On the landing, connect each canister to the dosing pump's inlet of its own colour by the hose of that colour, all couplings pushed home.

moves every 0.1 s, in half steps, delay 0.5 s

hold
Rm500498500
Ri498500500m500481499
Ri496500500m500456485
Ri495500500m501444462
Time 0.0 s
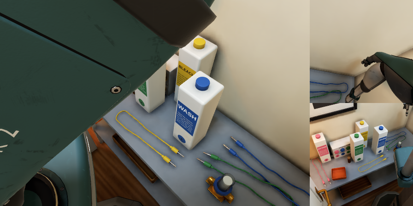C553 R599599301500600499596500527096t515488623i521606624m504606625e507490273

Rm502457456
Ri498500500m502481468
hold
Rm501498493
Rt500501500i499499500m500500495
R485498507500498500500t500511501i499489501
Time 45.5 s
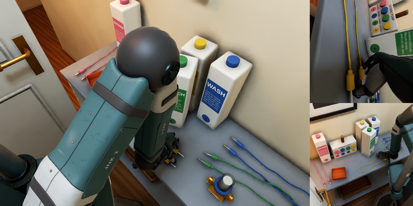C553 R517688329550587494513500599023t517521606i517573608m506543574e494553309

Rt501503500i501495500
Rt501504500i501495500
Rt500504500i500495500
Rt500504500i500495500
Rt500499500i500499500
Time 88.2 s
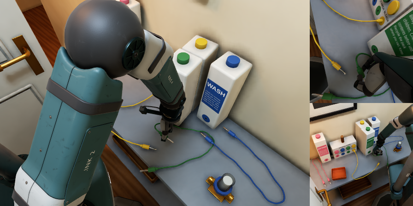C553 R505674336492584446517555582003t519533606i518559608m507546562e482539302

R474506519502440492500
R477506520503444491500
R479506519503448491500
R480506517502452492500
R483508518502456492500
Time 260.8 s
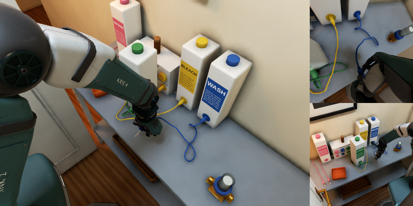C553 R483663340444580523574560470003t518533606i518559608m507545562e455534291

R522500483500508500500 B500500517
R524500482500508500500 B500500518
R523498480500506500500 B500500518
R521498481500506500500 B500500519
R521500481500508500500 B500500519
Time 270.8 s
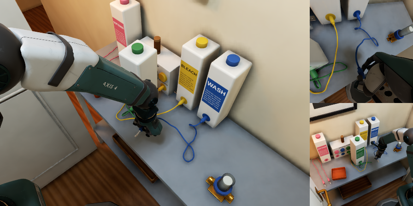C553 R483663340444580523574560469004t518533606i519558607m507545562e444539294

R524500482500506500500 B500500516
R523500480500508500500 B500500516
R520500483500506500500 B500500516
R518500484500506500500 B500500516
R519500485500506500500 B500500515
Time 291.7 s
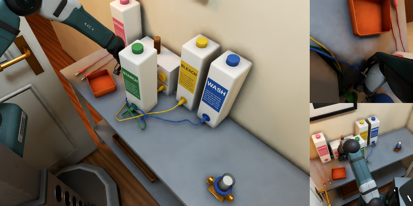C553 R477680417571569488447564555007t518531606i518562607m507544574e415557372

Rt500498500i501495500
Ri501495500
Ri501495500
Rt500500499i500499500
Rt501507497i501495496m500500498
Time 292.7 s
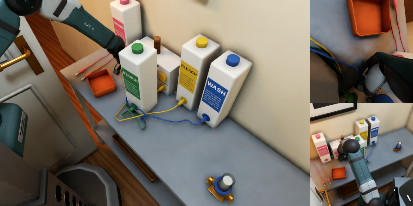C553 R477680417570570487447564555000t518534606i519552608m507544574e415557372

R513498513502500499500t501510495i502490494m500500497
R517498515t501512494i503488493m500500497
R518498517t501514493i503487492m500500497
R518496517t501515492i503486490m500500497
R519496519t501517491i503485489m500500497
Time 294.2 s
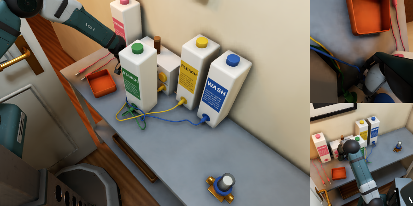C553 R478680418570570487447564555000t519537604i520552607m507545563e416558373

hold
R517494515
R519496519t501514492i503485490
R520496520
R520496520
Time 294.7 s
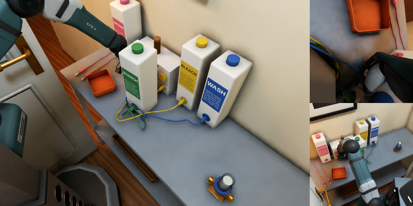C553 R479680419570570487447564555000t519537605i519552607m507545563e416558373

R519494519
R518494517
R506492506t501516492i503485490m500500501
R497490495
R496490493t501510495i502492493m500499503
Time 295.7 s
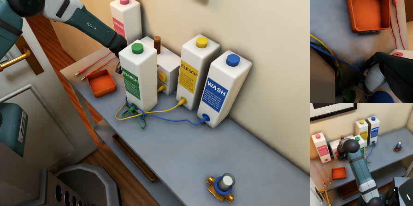C553 R479680419571569487447564555000t518538606i519552608m507545563e416558373

Rt500499499i500501500m500500502
Ri500499500
Ri500499500
Ri500499500
hold
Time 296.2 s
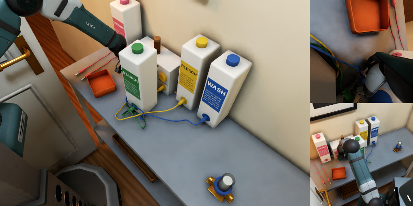C553 R479679419571570487447564556016t517525608i517570608m506544573e416557372

hold
R491486497
R481470493501504502500t499495500i499504500
R467454493502512506500
R456450495500522512500
R453456502500536519500
R453470509500548522500
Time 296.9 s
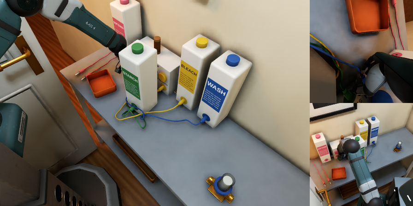C553 R478679419571570487447564556016t517525606i517569607m506544574e416557372

R457482514501556523500
R459490514498558523500
R460494516495560522500
R461496518494562520500
R462498515493562519500
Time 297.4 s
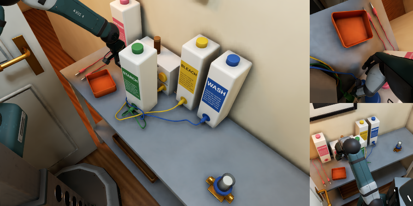C553 R468668418559576475453558566022t516520606i517573608m506544574e409549369

R463498512492562517500
R463496512490560514500
R463494512489560512500
R463494509486562511500
R463494509485562510500
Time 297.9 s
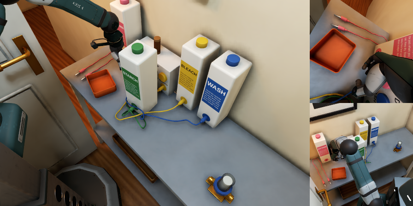C553 R456666421522583449484554582022t516520606i517573608m506544574e407550373

R462496508484562508500
R462496508483562506500
R462496508482560505500
R462498508481560503500
R462500508477560501500
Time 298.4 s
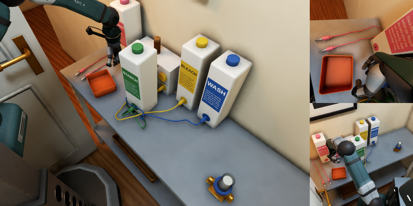C553 R445665423481578440522563575023t516520606i517573608m506544574e407553376

R462500508476560499500
R463500509475558497500
R460502509473556496500
R460504509471556492500
R459504510470556491500
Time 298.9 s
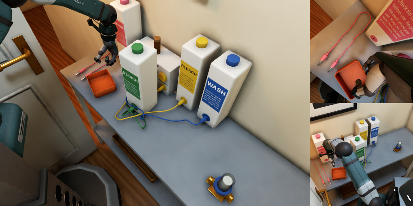C553 R433664426446567449552574542023t516520606i517573608m506544574e406555379

R460504512468554487500
R460506512467552486500
R460508512466550484500
R459510514464548481500
R459510514464546478500
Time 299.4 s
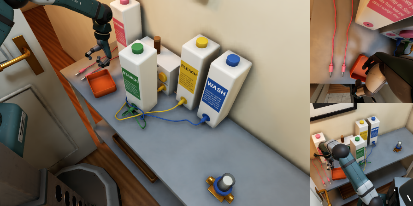C553 R422664429426559468565576491023t516520606i517573608m506544574e403558383

R462512515463544476500
R465512513465538475500
R468514513468534476500
R471516514470528476500
R475516513474524479500
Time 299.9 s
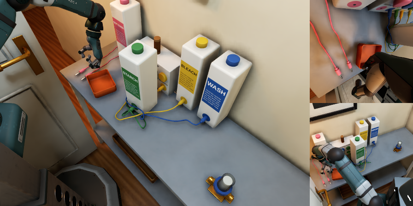C553 R411666433424564484559555441023t516520606i517573608m506544574e399563389

R479518511477520479500
R481520507481516481500
R484522508483514485500
R487524506487510487500
R493524504492506491500
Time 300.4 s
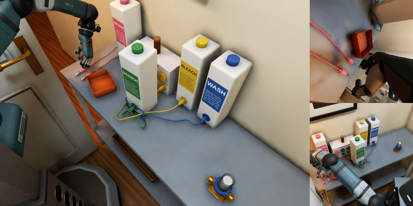C553 R403669437434574487545524414023t516520606i517573608m506544574e394573397

R497520502
R500512500499502498500
hold
R500500500500500500500
R500500500
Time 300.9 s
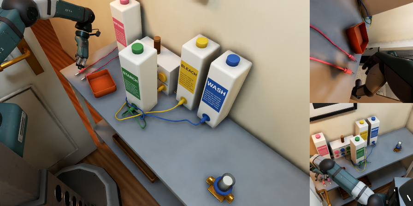C553 R398676439445581482533501406023t516520606i517573608m506544574e390584402

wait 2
R502510503499498506500t500502500i500498500
R502522506498494508500t501509498i501492497m500500498
R502530506497496507500t501504499i501496499m500500499
R502532503498498504500t501510497i501490496m500500497
R500530500t500499501i500499501m500500501
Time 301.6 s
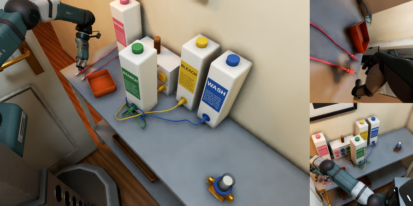C553 R398678439446582481532500405023t516520606i517573608m506544574e390587403

R500526500t500497502i499503502
R500518500t500495502
R500512500t500502500i500497501
R500506500i501495500
Rt501505500
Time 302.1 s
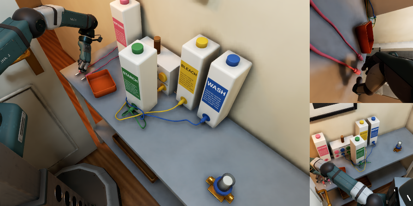C553 R398684440443579478535500406010t517528604i518565605m506544572e390596404

Rt501504500i501495500
Ri500495500
Ri500495500
Rt500498500i500499500
Rt500505497i501494496m500500499
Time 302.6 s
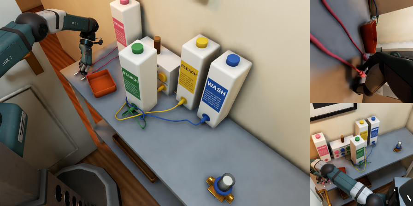C553 R398688440443579478535500406011t517528606i518565608m506544574e390600404

Rt501513494i503488493m500500497
Rt501515493i503486492
R502500499t501508497i502490495m500500497
R502502496t501507498i500491496m500500497
R502504496501502497500t502508497i499489495m500500497
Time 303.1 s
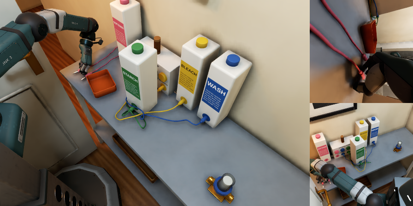C553 R398688440443579478535500406007t518530606i518561608m506543574e390600404

R500502493505512482500t501511496i500487494m500500497
R496500491511524465500t501513494i501486491m500500497
R495498492513536454500t502514493i503484490m500500497
R496498498510540453500t501511494i502487492m500500497
R498500501504536462500t501506497i500491495m500500497
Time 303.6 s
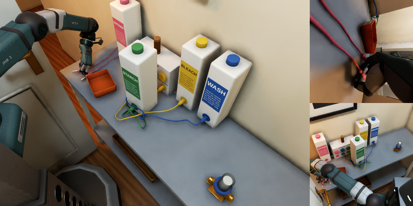C553 R398688440443579478535500406002t518534605i520559607m506544569e391599404

R498500501502528473500t501505498i499492495
R498502501500516486500i496492495m500501498
hold
Rm500501499
hold
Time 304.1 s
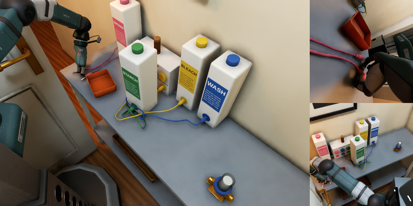C553 R398688439469595497509500400001t518534605i523558608m506544565e388583402

hold
R500490500
R502476499501498502500
R502462499504496502500
R504452500506492506500
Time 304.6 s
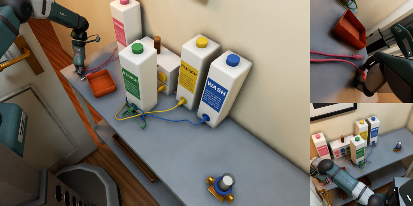C553 R399688440478598500499500400003t518534606i519559608m506545562e387581402

R511446498509484513500
R514446496512476518500t501507497
R517456496517470522500
R519466497521464525500t501509496i502489494
R522478498525458527500t501508496
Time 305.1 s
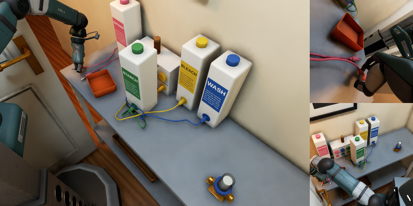C553 R399683440477597501501502400003t519534606i519559608m506545562e387577401

R525484498527454528500t501507497i502491495
R525492498526452526500t501506497
R525496498528448525500
R525498498529446522500i500491495
R525498498527446520500
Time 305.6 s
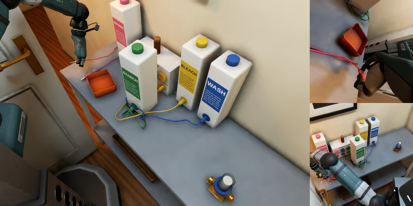C553 R402671439458590507525519405003t519534606i519559608m506545562e389565395

R526498500525446517500
R527498502524444515500
R529498500526444514500
R529500500525444513500t500507497i502491495
R529500500523442509500t500509496i502489494
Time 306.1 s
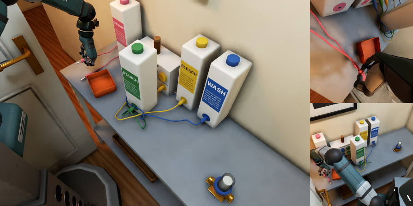C553 R408669438436577503556549433003t519534606i518559608m506545562e394559390

R529500500522442508500t501511495i503487493
R529500500520440506500t501513493i503486491
R531500499519440504500t501515492i502484490
R529500500520440501500t502516491i500483488
R529500500519438500500
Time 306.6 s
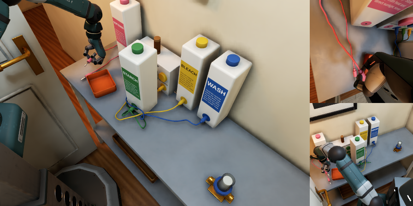C553 R416668437429569484571568479003t519534606i518559607m506545562e398558386

R528500499518438498500
R526500500515444497500
R516500499509464499500
Rt501514493i504484490
Rt500510496i502488493
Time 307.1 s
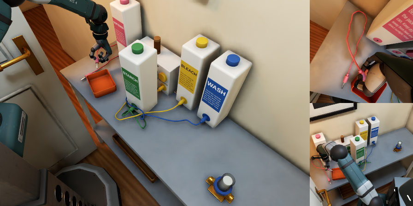C553 R424668437442571461564570531002t519534605i519558607m506545562e401558385

R500500500500500500500t500506498i502491495m500501499
Rt500505498i502492496
hold
R502500499502496499500m500500501
R510500501506474498500
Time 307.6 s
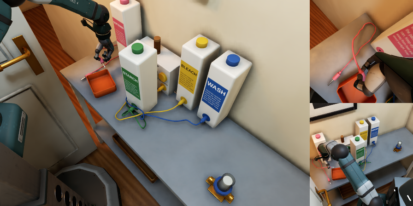C553 R429669436457575450550566556002t519534605i518558607m506545562e402557384

R521500499511452495500
R525502498513442494500
R526502495512438492500t500507496i501491494
R526502495511438491500t500506497i501491495
R526502495510438489500
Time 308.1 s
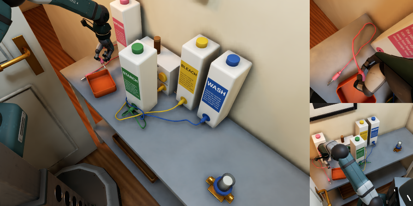C553 R429669436458576450550565557003t519534606i519559608m506546562e402557383

R525502494509438487500
R525502494509438487500t499506497
R525504494507440486500
R523506495506442484500
R523506495506444484500
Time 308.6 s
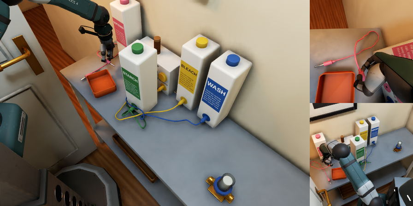C553 R437670435494583445514556582003t519534606i518559608m506546563e402555382

R522506493504448483500
R522508493502452484500
R520510494502458484500
R518512495502462484500
R518514495500466486500
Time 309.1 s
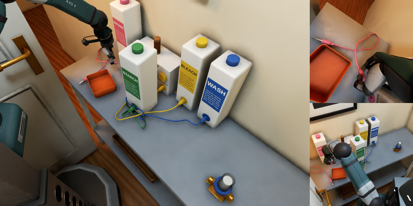C553 R445671434533585458475551582003t519534606i518559608m506546563e402553380

R517516496500470488500
R515516497500474488500
R513520499501480490500
R512522500500484493500
R508522502500490496500
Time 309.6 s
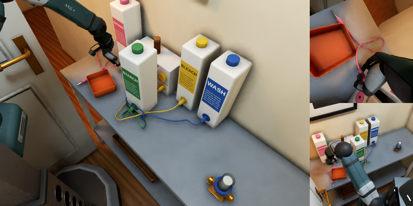C553 R452673434558579478451555568003t519534606i518559608m506546563e402551378

R507518503
R503510501500498500500
R500504500
hold
hold
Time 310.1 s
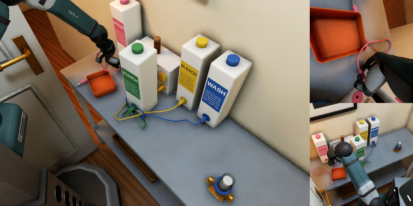C553 R456678434567573490444559558003t519534606i518559608m506546563e404554379

hold
R508500490501498497500
R513500480501496494500
R519500474501494494500
R520500473500494493500
R521500474500494493500
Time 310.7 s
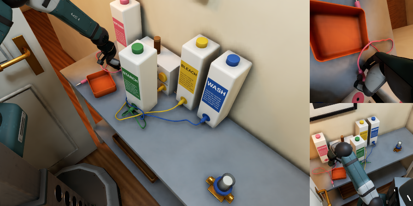C553 R456680434568573491443560557003t519534606i518559608m506546563e405556380

R519500478501496494500
R517500486501498494500
R516502495
R514502500
R509500503
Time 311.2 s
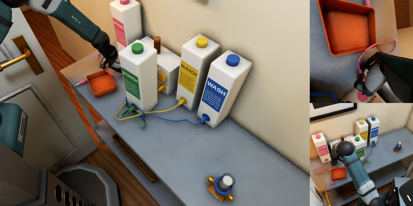C553 R460680429571570494444562555003t519534606i518559608m506546563e407554378

hold
hold
hold
hold
hold
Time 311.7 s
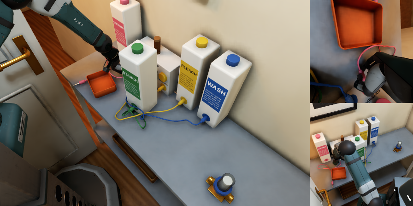C553 R465680427573568496445563554003t519534606i518559608m506546563e409555376

R504500502
R506500506
R507500507
R506500506
R506500506
R507500507
R507500507
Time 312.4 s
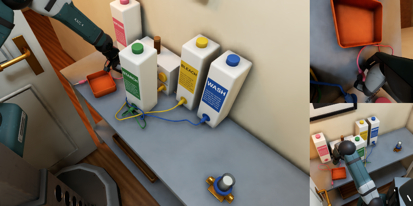C553 R465680427573568496445563554003t519534606i518559608m506546563e409555376

R506500506
R506498506
R503498505500498500500
R502500503
hold
